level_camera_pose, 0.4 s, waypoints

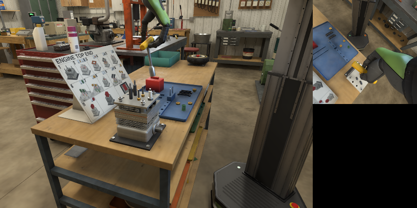R -28 80 680, -46 87 16, 88 48 -7, 14, tips 16 33 124, 22 63 125, 4 62 125, -12 60 121. Base. Camera 1240, 0 42 91, 100 1 0
R493520420454587516588548493014t500500500i500500500m500500500r500500500 B500500500

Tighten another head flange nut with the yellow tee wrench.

R493520420454587516588548493000t501519493i499489496m500494497r500498500 B568500500
